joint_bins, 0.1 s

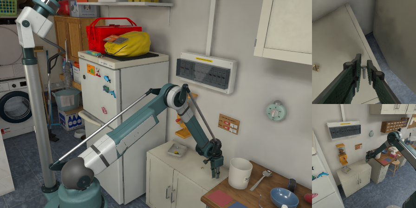R joints 4 65 144 1 77 24, 1061 -64 688, 23 0 -97, -45 -89 -10, 16. Torso joints 226. Camera -298 -848 1845, 63 69 -37, 75 -67 3

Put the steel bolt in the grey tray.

128 128 128 128 128 128 19 128
